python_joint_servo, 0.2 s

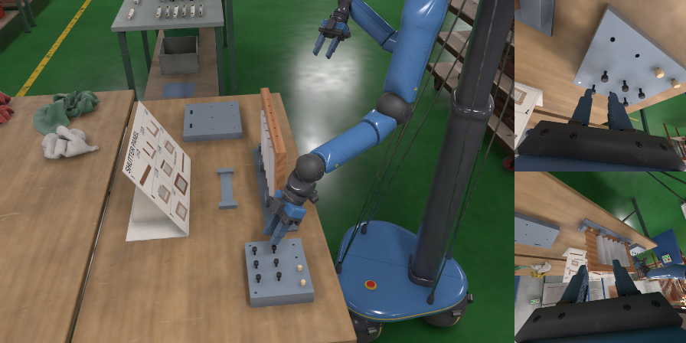R joints 21 -7 127 51 -111 -67, 403 -163 341, 25 69 -68, -94 34 0, 45. L joints 54 4 80 7 -55 -13, 378 594 106, 36 34 -87, -69 73 0, 30. Torso joints 845. Base. Camera 121 1463 982, 26 -77 -59, -95 -31 -2
right.servo_j([0.361, -0.120, 2.223, 0.898, -1.933, -1.176])
right.gripper.move(0.045)
left.servo_j([0.949, 0.065, 1.403, 0.119, -0.959, -0.233])
left.gripper.move(0.030)
torso.move(0.845)
base.move(0.000, 0.000, 0.000)

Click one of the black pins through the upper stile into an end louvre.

left.servo_j([0.957, 0.071, 1.352, 0.128, -0.917, -0.251])
